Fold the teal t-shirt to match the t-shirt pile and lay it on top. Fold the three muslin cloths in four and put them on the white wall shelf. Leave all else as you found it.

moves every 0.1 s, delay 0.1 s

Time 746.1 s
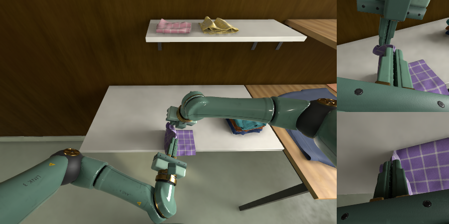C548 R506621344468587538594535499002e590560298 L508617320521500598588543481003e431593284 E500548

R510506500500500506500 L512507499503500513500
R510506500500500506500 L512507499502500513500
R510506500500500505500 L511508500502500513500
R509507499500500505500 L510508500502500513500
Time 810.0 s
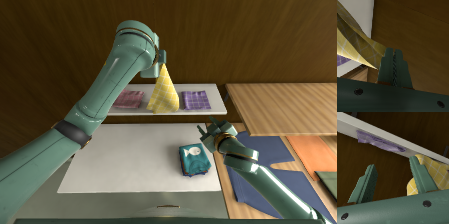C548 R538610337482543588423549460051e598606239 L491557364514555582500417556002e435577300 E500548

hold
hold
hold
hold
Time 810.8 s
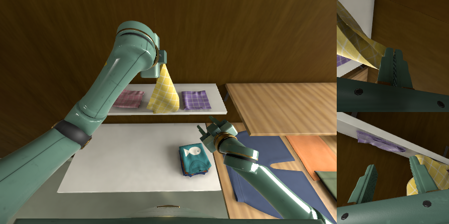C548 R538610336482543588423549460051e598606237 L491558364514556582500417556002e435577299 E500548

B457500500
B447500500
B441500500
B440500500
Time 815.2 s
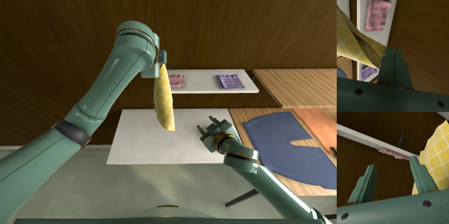C548 R538610337482543588423549460051e598606239 L491558364514555582500417556002e434577300 E500548

R499509500e493514495 L499509500e501511500
R500515499e493520495 L500515499e502517500
R501519500e493523495 L501520499e502521500
R501524500e493525494 L501525500e500524499
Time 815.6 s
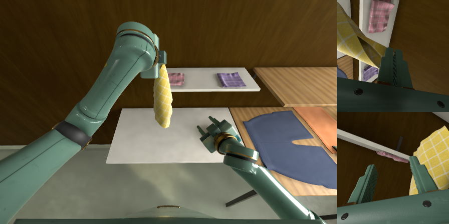C548 R538610336481543588423549460051e595608236 L491558364514555582500417556002e435578300 E500548

R500526500e494525494 L500525500e500525499
R499524499e495524496 L499524500e500525499
R499522499e496524497 L500522499e501524500
R500521499e496524498 L500522500e501523501
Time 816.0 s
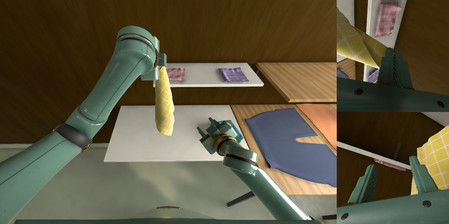C548 R538612336482543588423549460051e593609234 L491559363514555582500417556002e435579299 E500548

R500522500e496524498 L500522500e502524501
R500522500e496524498 L500522500e502524501
R500521500e497523499 L500521499e502523501
R500521500e497523498 L500521499e502523501
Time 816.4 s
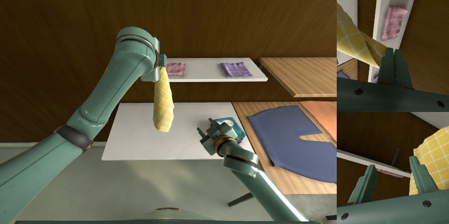C548 R538612335481543588423549460051e592610232 L491559362514555582500417556002e436580298 E500548

R500520500e497523499 L500520500e502522502
R500521500e497523498 L500521500e502523502
R500522499e497523498 L500522500e502524501
R500522499e496523498 L500522500e503525501
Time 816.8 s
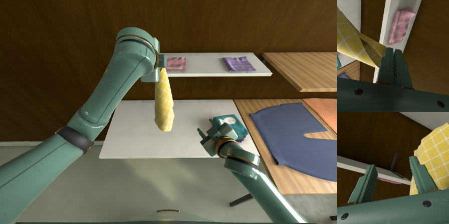C548 R538612333482543588423549460051e591610230 L491559361514555582500417556002e436581298 E500548

R500521499e496523499 L500521500e503524502
R500521500e496524499 L500521499e503524502
R500522500e496524498 L500522499e503526501
R500522500e496523498 L500522500e504526501
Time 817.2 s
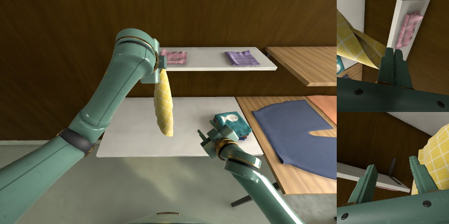C548 R538612332481543588423549460051e589611227 L491559359514555582500417556002e437582296 E500548

R500521500e496523498 L500521500e505525501
R500519500e495523498 L500519499e506524502
R499516499e495523499 L500516499e508524503
R500510499e495519500 L500510499e509519503
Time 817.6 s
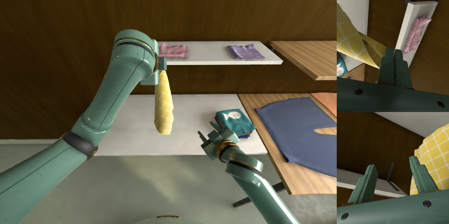C548 R538611330481543588423549460051e587611224 L491559357514555582500417556002e440583295 E500548

R500504500e495511499 L500504499e507511501
Le503503500
hold
hold
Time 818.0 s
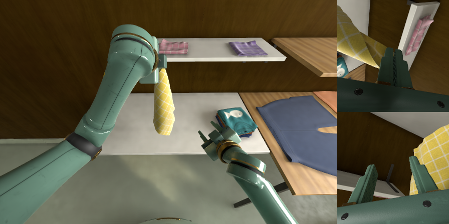C548 R538609329481543588423549460051e586612224 L491557356514555582500417556002e442583295 E500548

hold
hold
hold
hold
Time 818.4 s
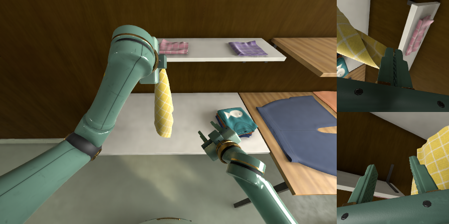C548 R538609329481543588423549460051e586612224 L491557356514555582500417556002e441583295 E500548

hold
hold
hold
hold
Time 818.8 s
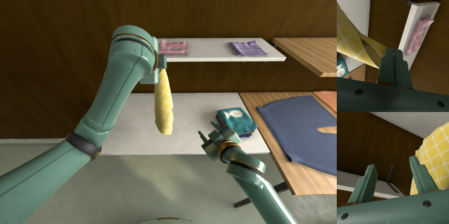C548 R538609329481543588423549460051e586612224 L491557356514555582500417556002e441583295 E500548

hold
hold
hold
hold
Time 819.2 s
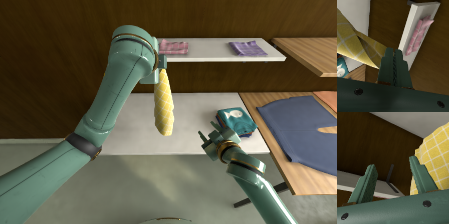C548 R538609329481543588423549460051e586612224 L491557356514555582500417556002e441583295 E500548

hold
hold
hold
hold
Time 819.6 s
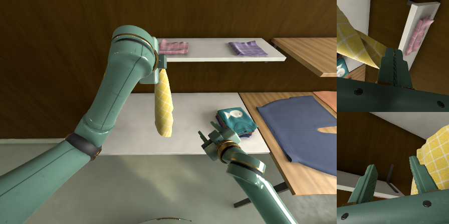C548 R538609329481543588423549460051e586612224 L491557356514555582500417556002e441583295 E500548

hold
hold
hold
hold
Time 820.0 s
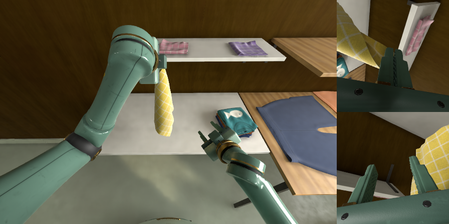C548 R538609329481543588423549460051e586612224 L491557356514555582500417556002e441583295 E500548

hold
hold
hold
hold
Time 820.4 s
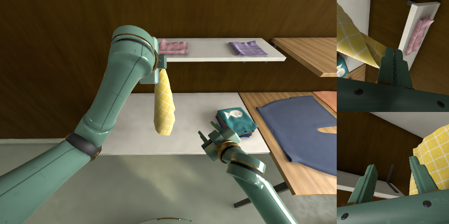C548 R538609329481543588423549460051e586612224 L491557356514555582500417556002e441583295 E500548

hold
hold
hold
hold
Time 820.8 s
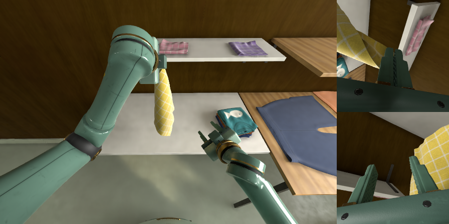C548 R538609329481543588423549460051e586612224 L491557356514555582500417556002e441583295 E500548

hold
hold
hold
hold
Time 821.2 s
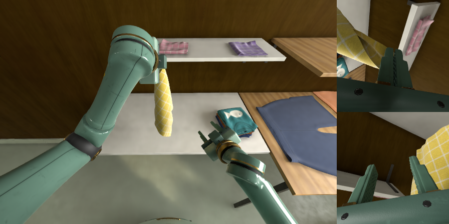C548 R538609329481543588423549460051e586612224 L491557356514555582500417556002e441583295 E500548

hold
hold
hold
hold
